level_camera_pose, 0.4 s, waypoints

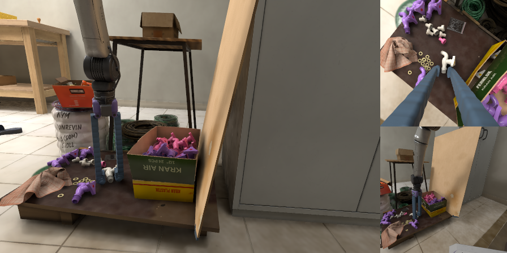R -295 430 717, -4 100 8, 90 0 43, 34. Camera 560, 1 29 96, 100 -4 0
R426607429496600508590500543034

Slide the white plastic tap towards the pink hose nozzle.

R426608430496600508590500543034
